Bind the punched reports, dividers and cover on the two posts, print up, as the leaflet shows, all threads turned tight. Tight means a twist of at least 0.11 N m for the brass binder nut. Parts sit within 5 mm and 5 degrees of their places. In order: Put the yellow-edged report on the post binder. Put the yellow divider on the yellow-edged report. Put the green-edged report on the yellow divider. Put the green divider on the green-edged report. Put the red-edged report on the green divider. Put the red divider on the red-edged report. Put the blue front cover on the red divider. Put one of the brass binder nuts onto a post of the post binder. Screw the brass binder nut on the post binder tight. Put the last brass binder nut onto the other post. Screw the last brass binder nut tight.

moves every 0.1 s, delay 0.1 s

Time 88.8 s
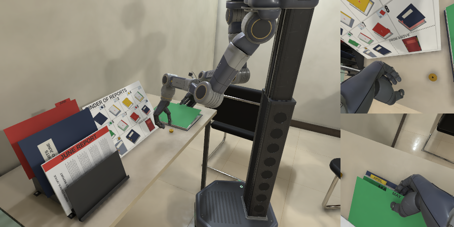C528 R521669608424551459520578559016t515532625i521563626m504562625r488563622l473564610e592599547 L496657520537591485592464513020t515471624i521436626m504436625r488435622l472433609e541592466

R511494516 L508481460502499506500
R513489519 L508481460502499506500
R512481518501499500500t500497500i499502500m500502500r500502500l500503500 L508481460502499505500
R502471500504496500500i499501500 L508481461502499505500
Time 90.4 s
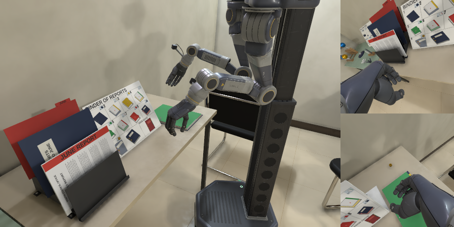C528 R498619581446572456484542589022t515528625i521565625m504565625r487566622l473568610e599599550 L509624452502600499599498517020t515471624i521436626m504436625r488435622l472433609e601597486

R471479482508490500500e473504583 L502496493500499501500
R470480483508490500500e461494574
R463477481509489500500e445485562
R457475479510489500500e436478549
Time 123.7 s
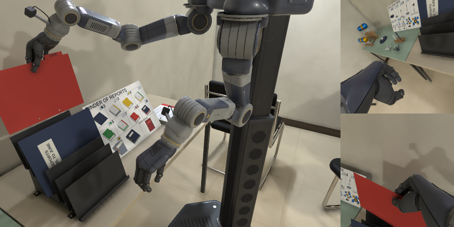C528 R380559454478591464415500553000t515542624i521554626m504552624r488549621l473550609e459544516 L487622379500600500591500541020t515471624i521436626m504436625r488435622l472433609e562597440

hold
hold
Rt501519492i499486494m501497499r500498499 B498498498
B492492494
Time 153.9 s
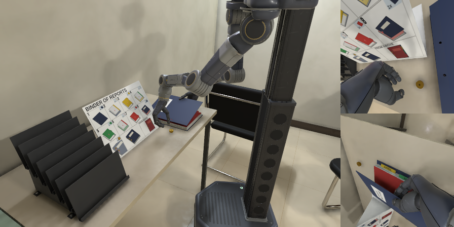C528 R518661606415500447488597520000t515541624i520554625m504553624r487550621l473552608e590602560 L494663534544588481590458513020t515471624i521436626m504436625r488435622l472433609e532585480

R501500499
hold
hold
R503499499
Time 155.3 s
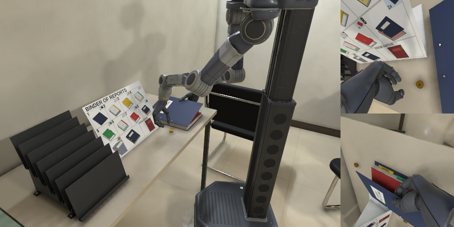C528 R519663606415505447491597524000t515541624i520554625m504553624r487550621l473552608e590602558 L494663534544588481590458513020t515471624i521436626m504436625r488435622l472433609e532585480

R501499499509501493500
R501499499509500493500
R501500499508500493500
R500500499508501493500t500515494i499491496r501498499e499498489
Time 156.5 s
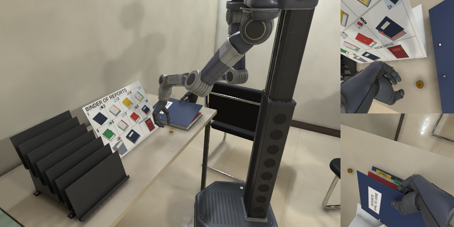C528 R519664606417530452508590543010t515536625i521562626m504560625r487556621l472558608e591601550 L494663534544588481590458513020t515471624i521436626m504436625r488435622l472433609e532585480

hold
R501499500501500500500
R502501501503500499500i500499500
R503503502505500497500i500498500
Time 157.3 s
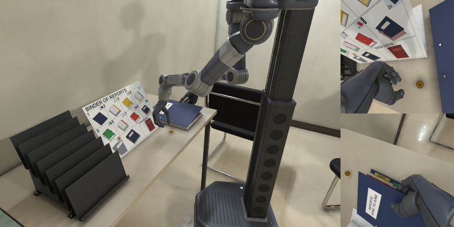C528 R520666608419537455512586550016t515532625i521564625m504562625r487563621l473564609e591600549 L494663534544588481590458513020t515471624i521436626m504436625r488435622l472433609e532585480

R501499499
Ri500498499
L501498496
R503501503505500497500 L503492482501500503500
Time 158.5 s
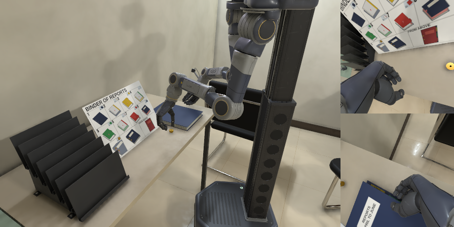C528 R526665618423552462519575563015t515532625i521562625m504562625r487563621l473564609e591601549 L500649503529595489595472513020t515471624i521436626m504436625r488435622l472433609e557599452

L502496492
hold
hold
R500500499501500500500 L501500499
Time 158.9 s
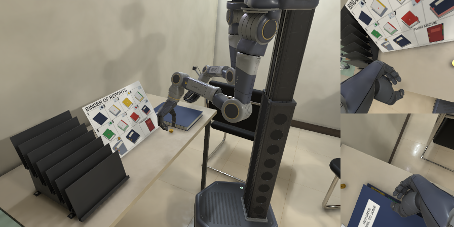C528 R528663620423552462519575563015t515532625i521562626m504562625r487563621l473564609e591601551 L501647499528595489596474513020t515471624i521436626m504436625r488435622l472433609e566601452

R501499499 L502499499500500501500
R499496494502497500500t500492500i500508500m500508500r500508500l500508500 L504496491501500502500
R496492486506491499500t500491500i500509500m500509500r500509500l500509500 L505489477502499504500
R493489479509486499500t500495500i500504500m500504500r500504500l500505500 L506483467503499505500
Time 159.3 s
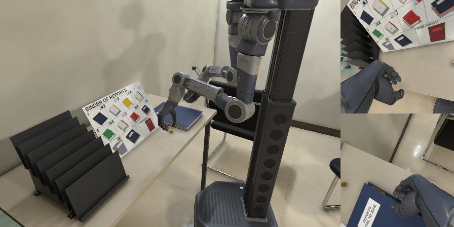C528 R527662617426554459516572567027t515526625i521568626m504568625r487569621l473570609e591600548 L501645495525596490596476513020t515471624i521436626m504436625r488435622l472433609e576603456

R492488477510485499500t500492500i500507500m500508500r500507500l500508500 L507481461502499506500e563495555
R492488476510485499500 L507481459501499506500e547489547
R491489476510484499500 L508482458501499506500e533488533
R490490476510484499500 L507482458502499506500
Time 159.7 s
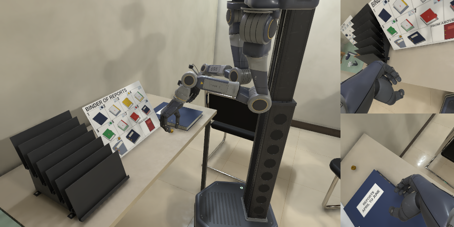C528 R524658608436561453502562578040t515519625i521574626m504575625r487575621l473577610e593598543 L504637480518598494598483514020t515471624i521436626m504436625r488435622l472433609e594600474

R491491476511484498500e505494485 L507482459502500506500
R492492475511484498500 L507481459502499506500
R492493476510485499500 L508481459502499506500
R492494476510485499500 L508481460502499506500
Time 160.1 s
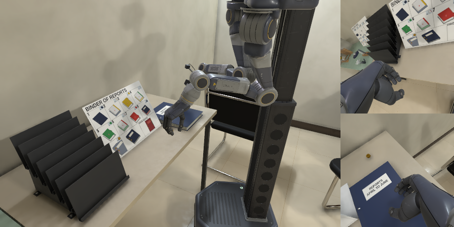C528 R521654597449570450483549586042t515518625i521575626m504576625r487576621l473578609e596596537 L507630462509600497598492515020t515471624i521436626m504436625r488435622l472433609e601596483

R492496476510484499500 L508481460503499506500
R492497476510484499500 L506484466502499505500
R491497477510484499500 L503491482501500503500
R491498477510485499500 L501497496500500501500
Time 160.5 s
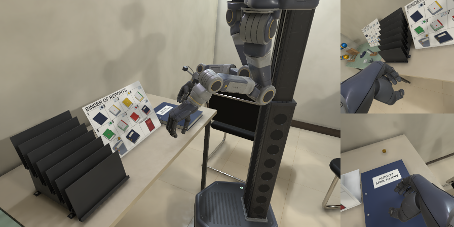C528 R518653587462578451463536586042t515518625i521575626m504576625r487576621l473578609e601594534 L510622447500600500599500517020t515471624i521436626m504436625r488435622l472433609e599596485

R492499477510485499500
R492501477511484499500 L501500501
R492502476511484498500
R492503476510485498500
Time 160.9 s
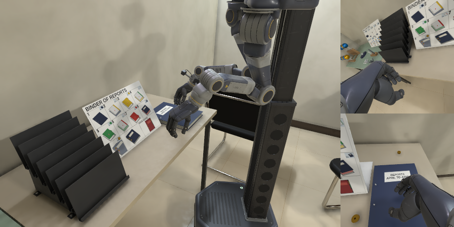C528 R515654577475587457443523579042t515518625i521575626m504576625r487576621l473578609e606592533 L510622447500600500599500516020t515471624i521436626m504436625r488435622l472433609e599597485

R492503476510485499500e505498500
R492504477510484499500e504499500
R493506477510484499500e504501503
R492507477510485499500e504502505
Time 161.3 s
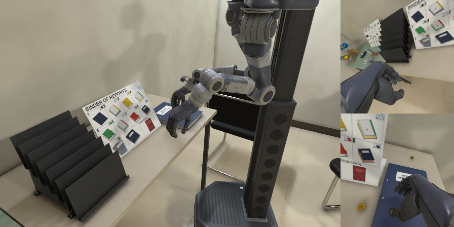C528 R512656566486593466426513566042t515518625i521575626m504576625r487576621l473578609e608592534 L510622447500600500599500516020t515471624i521436626m504436625r488435622l472433609e599597485

R492508477510485499500
R492508477510484498500
R492509477510484498500
R493511477511485499500
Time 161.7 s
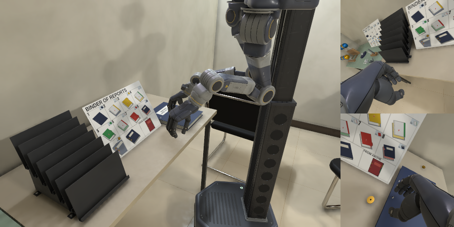C528 R508660555495598481411505546042t515518625i521575626m504576625r487576621l473578609e609594538 L510622447500600500599500516020t515471624i521436626m504436625r488435622l472433609e599597485

R493512477510485499500
R492512477510484499500
R492513477510484499500
R494512481509487499500
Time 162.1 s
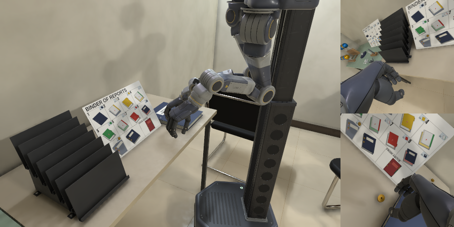C528 R505666545500600496403500524042t515518625i521575626m504576625r487576621l473578609e607596542 L510622447500600500599500516020t515471624i521436626m504436625r488435622l472433609e599597485

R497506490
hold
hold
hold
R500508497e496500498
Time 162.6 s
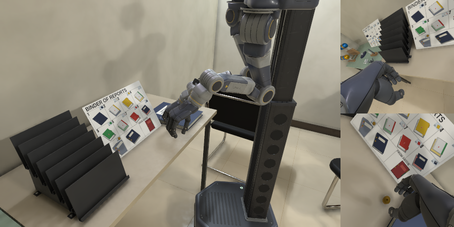C528 R504668543500600500402500518042t515518625i521575626m504576625r487576621l473578609e605597543 L510622447500600500599500516020t515471624i521436626m504436625r488435622l472433609e599597485

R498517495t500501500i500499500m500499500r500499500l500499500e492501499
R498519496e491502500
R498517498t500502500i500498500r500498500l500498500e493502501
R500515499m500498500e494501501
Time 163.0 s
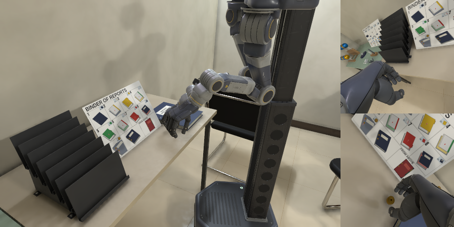C528 R503673541500600500402500518041t515519625i521574626m504575625r487575621l473577609e603597542 L510622447500600500599500516020t515471624i521436626m504436625r488435622l472433609e599597485

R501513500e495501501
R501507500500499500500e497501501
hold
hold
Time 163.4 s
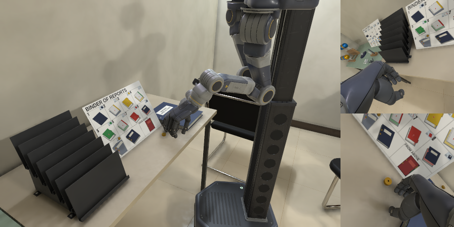C528 R503679541500600500402500518038t515520625i521573626m504573625r487574621l473576609e601597543 L510622447500600500599500516020t515471624i521436626m504436625r488435622l472433609e599597485

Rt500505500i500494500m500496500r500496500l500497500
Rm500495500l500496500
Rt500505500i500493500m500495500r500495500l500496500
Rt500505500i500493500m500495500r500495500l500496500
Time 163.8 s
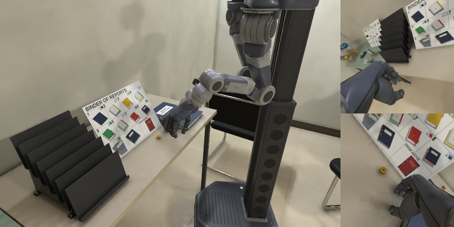C528 R503679541500600500402500518031t515524625i521568626m504570625r487571621l472573609e601597543 L510622447500600500599500516020t515471624i521436626m504436625r488435622l472433609e599597485

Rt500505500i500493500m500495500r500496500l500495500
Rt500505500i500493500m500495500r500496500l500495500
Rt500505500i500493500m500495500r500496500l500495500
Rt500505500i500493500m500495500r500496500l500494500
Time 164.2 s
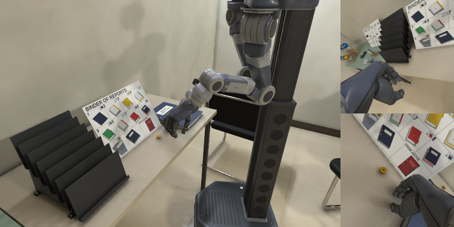C528 R503679541500600500402500518018t515529625i521560626m504564625r487565621l472568609e601597543 L510622447500600500599500516020t515471624i521436626m504436625r488435622l472433609e599597485

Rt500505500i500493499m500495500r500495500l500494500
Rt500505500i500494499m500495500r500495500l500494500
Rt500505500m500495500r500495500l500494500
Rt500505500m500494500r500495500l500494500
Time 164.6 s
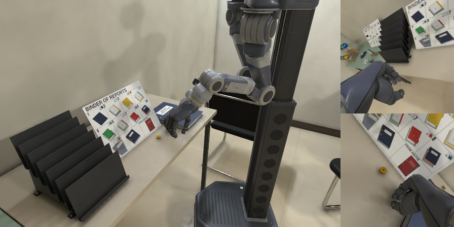C528 R503679541500600500402500518004t515535625i521552625m504558626r487559621l472560610e601597543 L510622447500600500599500516020t515471624i521436626m504436625r488435622l472433609e599597485

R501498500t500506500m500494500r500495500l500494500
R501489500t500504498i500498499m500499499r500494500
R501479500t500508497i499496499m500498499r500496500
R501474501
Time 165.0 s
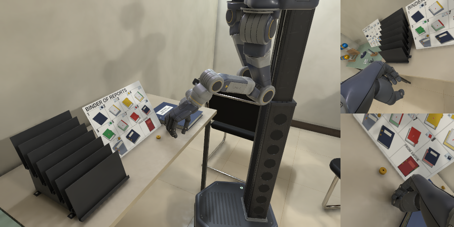C528 R503676541500600500402500518000t515540624i521551626m504552625r487552622l472553610e602597542 L510622447500600500599500516020t515471624i521436626m504436625r488435622l472433609e599597485

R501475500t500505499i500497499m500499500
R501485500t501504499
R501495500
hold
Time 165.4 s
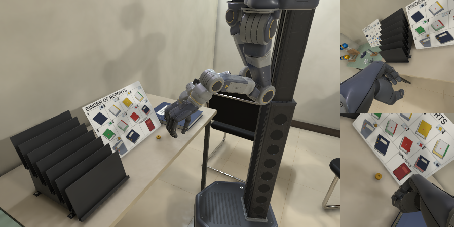C528 R503667541500600500402500518000t514540624i521549625m504551625r487551622l472553610e604596542 L510622447500600500599500516020t515471624i521436626m504436625r488435622l472433609e599597485

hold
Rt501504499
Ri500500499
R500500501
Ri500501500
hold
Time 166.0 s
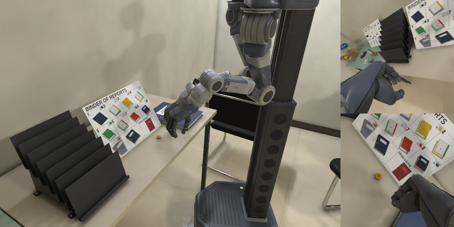C528 R503668541500600500402500518000t514540625i521549625m504551625r487551622l472553610e604597542 L510622447500600500599500516020t515471624i521436626m504436625r488435622l472433609e599597485

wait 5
Rt500504498
hold
hold
Rt501505499
R494499494t501502499i501504501m500502500r500502500l500502500
R484500484t501492500i501513502m499511501r500509501l499509501
R476500479t500481500i502522502m499521501r500520501l499519501
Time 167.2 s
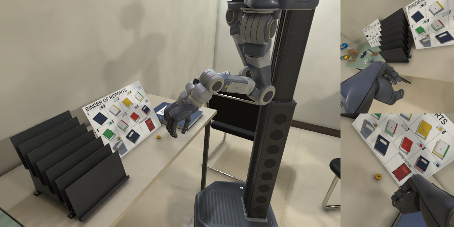C528 R501667539500600500402500517000t514539624i521549625m504552625r487552622l472554610e601597542 L510622447500600500599500516020t515471624i521436626m504436625r488435622l472433609e599597485

R474500477t500479500i500525500m500517500r500522500l500520500
R475499477m500513499r500514499l501511499
R476499478r500507499l501507499
R482498484m500504500l501504499
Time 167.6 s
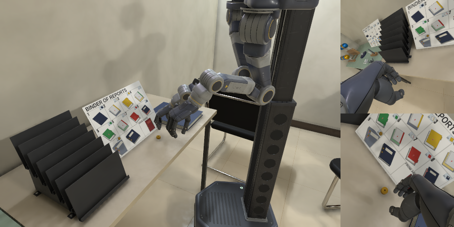C528 R490668529501600500402501518040t514518624i522574626m504573625r487574622l472574610e589594532 L510622447500600500599500516020t515471624i521436626m504436625r488435622l472433609e599597485

R492498493t501500500
hold
R502500501l500501500
hold
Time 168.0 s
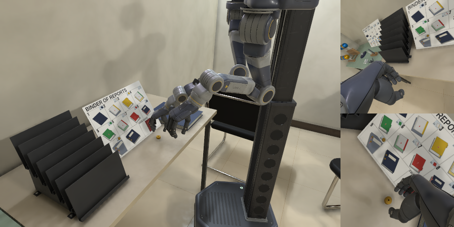C528 R486668525500600500402500518043t515518624i522576626m504575625r487576621l473577609e586593530 L510622447500600500599500516020t515471624i521436626m504436625r488435622l472433609e599597485

R500504500
R497513499
R496518499t500502500i499497499r500499500l500499500
R498518499t500507500i499495499m500498500
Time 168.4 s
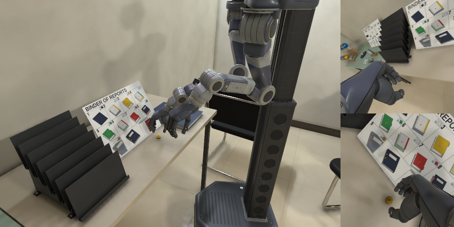C528 R486670525500600500402500518043t515518624i522576626m504575625r487576621l473578609e585593530 L510622447500600500599500516020t515471624i521436626m504436625r488435622l472433609e599597485

R499515500t500501500i500499500m500499500r500498500l500498500
R500513501t500504500i500497500m500498500
R501510500t500498500i500501500m500499500
hold
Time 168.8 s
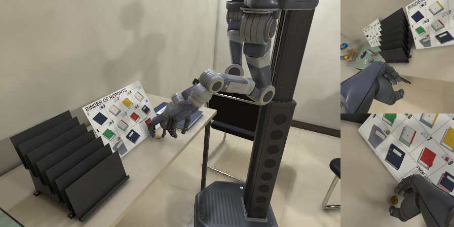C528 R485678525500600500402500518036t515522624i521572625m504574625r487574621l473576609e580592530 L510622447500600500599500516020t515471624i521436626m504436625r488435622l472433609e599597485

hold
hold
Rt500504500i500496500m500495500r500495500l500495500
hold
Ri500496500m500495500r500495500l500495500
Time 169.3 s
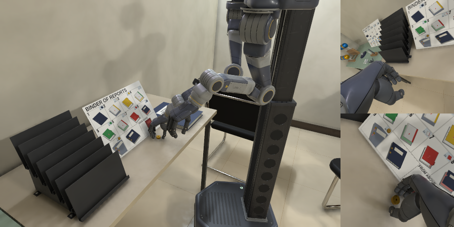C528 R485679525500600500402500518036t515521624i521572625m504572625r487573621l473575609e580592530 L510622447500600500599500516020t515471624i521436626m504436625r488435622l472433609e599597485

Rt500503500i500496500m500495500r500495500l500495500
R501500501t500503500i500496500m500495500r500495500l500495500
Rt500503500i500496500m500495500r500495500l500495500
Rt500503500i500496500m500495500r500495500l500495500
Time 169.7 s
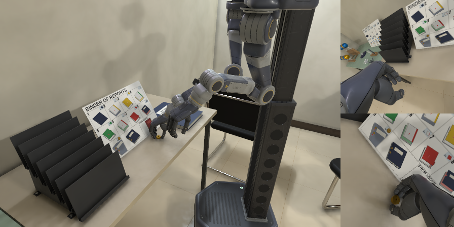C528 R485679525500600500402500518025t515525624i521567625m504565625r487566621l472568609e580592530 L510622447500600500599500516020t515471624i521436626m504436625r488435622l472433609e599597485

Rt500504500i500496500m500495500r500495500l500495500
Rt500504500i500496500m500495500r500495500l500495500
Rt500499500i500496500m500501500r500495500l500495500
Rt500503499i500499499m500499499
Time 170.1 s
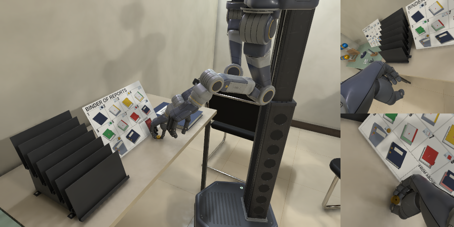C528 R485679525500600500402500518019t515527625i521562625m504560626r487559622l472561609e580592530 L510622447500600500599500516020t515471624i521436626m504436625r488435622l472433609e599597485

Rt500509498i500498499m500498499
Rt501512497i500497499m500497499
Rt501509498i500497499
R501493501i500496499m500496499
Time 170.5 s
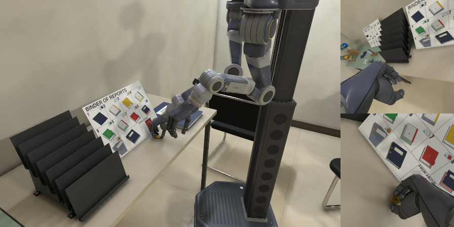C528 R485679525500600500402500518018t515529624i521563625m504561625r487556621l472558609e580592530 L510622447500600500599500516020t515471624i521436626m504436625r488435622l472433609e599597485

R501483501t500507499i500495499
R501476500
R501473499
R501479500t500509498
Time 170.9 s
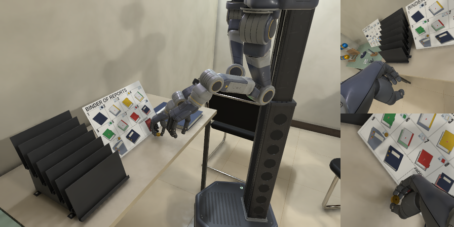C528 R485673525500600500402500518018t516528624i521562625m503560626r487556621l472558609e583592529 L510622447500600500599500516020t515471624i521436626m504436625r488435622l472433609e599597485

R501490500
hold
Rm501496498
Rt500510497
